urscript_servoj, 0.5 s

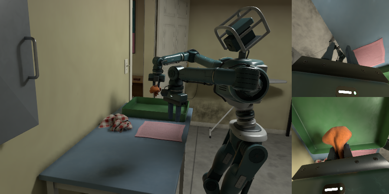R joints 112 51 -113 93 -78 82 -46, 503 -286 171, 5 0 -100, -99 10 -5, 18. L joints 128 67 -123 114 -77 86 -98, 401 322 188, 1 0 -100, 64 -77 1, 36. Torso joints 460. Base. Camera 459 1408 561, 6 -97 -25, -100 -7 2
servoj([1.9591, 0.8835, -1.9791, 1.6204, -1.3602, 1.4240, -0.7959]) # right
rq_move(213) # right
servoj([2.2290, 1.1752, -2.1476, 1.9893, -1.3423, 1.5056, -1.7115]) # left
rq_move(172) # left
set_torso([0.460])
set_base([0.000, 0.000, 0.0000])

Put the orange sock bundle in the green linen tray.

servoj([1.9150, 1.0138, -2.0168, 1.4147, -1.4008, 1.3911, -1.0726]) # right
rq_move(233) # right
servoj([2.2275, 1.1739, -2.1482, 1.9881, -1.3430, 1.5047, -1.7118]) # left
